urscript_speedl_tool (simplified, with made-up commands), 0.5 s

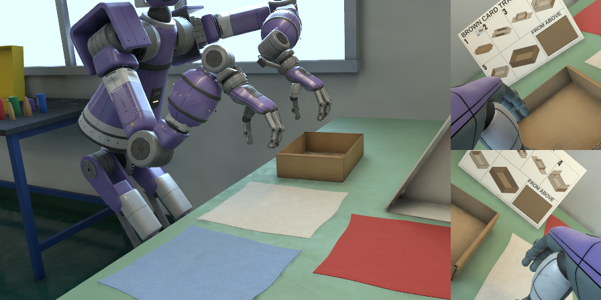R 67 301 1157, -3 100 0, 85 2 -53, 52, tips 15 13 124, 21 81 125, 4 80 125, -13 81 122. L 212 291 1358, 0 100 -1, -85 1 52, 52, tips 15 -14 125, 21 -81 126, 4 -81 125, -13 -81 121. Base. Camera 1228, -2 27 96, 100 8 0

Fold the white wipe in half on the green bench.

right: speedl(in_tool([0.000, 0.000, 0.000, 0.00, 0.00, 0.00]), a=5)
right: rq_move(116)
right: set_thumb([0.000, 0.000, 0.000])
right: set_index([0.000, 0.000, 0.000])
right: set_middle([0.000, 0.000, 0.000])
right: set_ring([0.000, 0.000, 0.000])
left: speedl(in_tool([0.000, 0.000, 0.000, 0.00, 0.00, 0.00]), a=5)
left: rq_move(116)
left: set_thumb([0.000, 0.000, 0.000])
left: set_index([0.000, 0.000, 0.000])
left: set_middle([0.000, 0.000, 0.000])
left: set_ring([0.000, 0.000, 0.000])
set_base([0.016, -0.167, -0.002])
